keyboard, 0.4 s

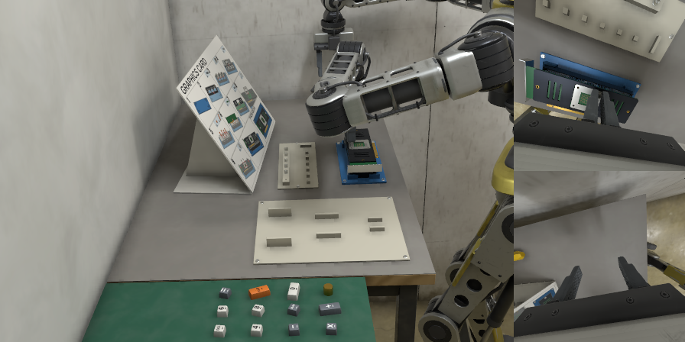R 184 601 1760, 0 100 0, 100 0 -4, 67. L 190 657 1426, 0 100 0, -4 0 100, 7. Base. Camera 722, -3 46 89, 100 7 0

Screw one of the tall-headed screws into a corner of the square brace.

L> e48 x7
